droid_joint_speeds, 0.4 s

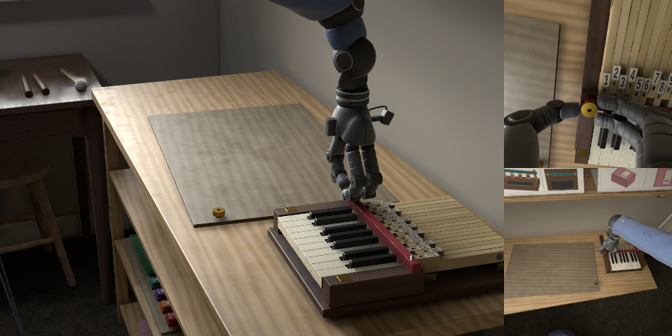R joints 119 47 -147 84 -57 22 -146, 824 -565 77, 0 0 -100, 0 -100 0, 23, tips 0 -23 158, 15 23 160, -15 22 160. Torso joints 678. Base. Camera 173 -1884 714, 30 88 -37, 94 -33 -1

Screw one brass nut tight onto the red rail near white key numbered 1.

[-0.09, 0.08, 0.22, -0.02, -0.18, -0.09, -0.84, 0.86, 0.000, -0.002, 0.001, 0.000, 0.000, 0.002, 0.000, 0.000, 0.001, -0.003, 0.000, 0.000, 0.000]
